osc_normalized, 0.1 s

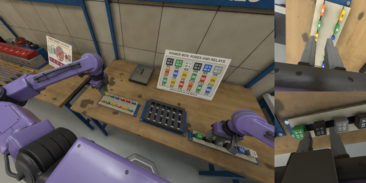R 398 -285 73, 0 0 -100, 4 -100 0, 38. L 394 363 154, 0 0 -100, 100 10 0, 22. Base. Head 22 51. Camera 121 29 623, 58 24 -78, 38 -92 0

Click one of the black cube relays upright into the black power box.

[0.000, 0.000, 0.000, -0.001, 0.002, 0.007, 0.19, -0.006, 0.002, -0.110, 0.002, 0.002, -0.013, 0.54, 0.000, 0.000, 0.000, 0.000, 0.000]
